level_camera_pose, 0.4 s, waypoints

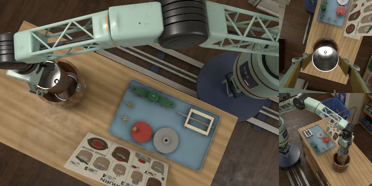R -348 1156 234, 1 100 1, -28 1 -96, 108. Base. Camera 1506, 1 99 14, 100 -1 0
R413789309501600501472501404108 B500500500

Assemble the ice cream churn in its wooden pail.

R413820309501600501472501404099
